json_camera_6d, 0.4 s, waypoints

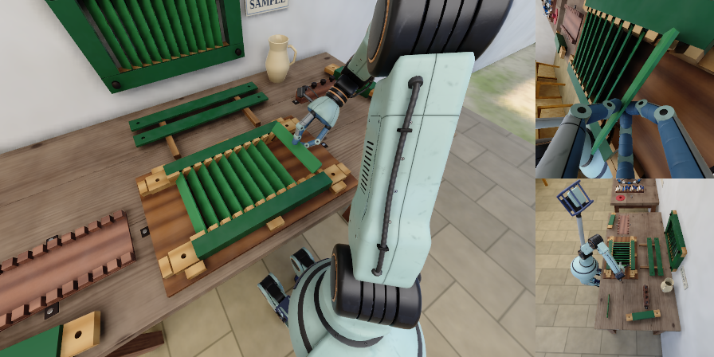R 94 -112 615, -62 72 31, 57 14 81, 4, tips 0 -13 145, 6 6 143, -6 6 143. Base. Head -37 56. Camera 517, 0 -56 -83
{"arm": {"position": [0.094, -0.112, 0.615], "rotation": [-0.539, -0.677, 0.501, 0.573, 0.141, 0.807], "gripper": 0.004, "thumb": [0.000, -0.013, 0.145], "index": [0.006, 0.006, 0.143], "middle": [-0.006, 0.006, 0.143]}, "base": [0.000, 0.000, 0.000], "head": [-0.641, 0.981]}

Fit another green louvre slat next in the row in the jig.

{"arm": {"position": [0.087, -0.105, 0.620], "rotation": [-0.539, -0.678, 0.500, 0.578, 0.135, 0.805], "gripper": 0.000, "thumb": [0.000, -0.002, 0.140], "index": [-0.003, -0.002, 0.137], "middle": [0.003, -0.002, 0.137]}, "base": [0.000, 0.000, 0.000], "head": [-0.639, 0.981]}
